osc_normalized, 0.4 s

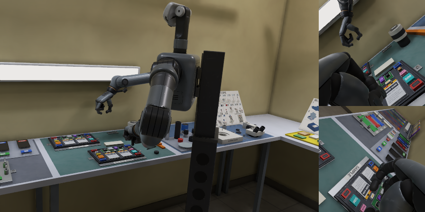R 515 -210 172, 0 0 -100, 59 81 0, 16, tips 17 24 107, 26 69 109, 6 44 74, -13 40 67. L 247 40 110, 26 -28 -92, -62 68 -39, 0, tips 35 -49 87, 23 -41 121, 6 -44 79, -13 -40 71. Base. Camera -150 1271 588, 21 -96 -21, -97 -23 8

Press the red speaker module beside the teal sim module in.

[0.000, 0.000, 0.000, 0.000, 0.000, 0.000, 0.65, 0.000, 0.000, 0.000, 0.000, 0.000, 0.000, 0.000, 0.000, 0.000, 0.000, 0.000, 0.000, -0.006, -0.112, -0.081, 0.000, 0.000, 0.000, 1.00, 0.017, 0.021, 0.004, 0.003, 0.008, -0.006, 0.000, 0.000, -0.022, -0.002, -0.007, -0.017, 0.000, 0.000, 0.000]
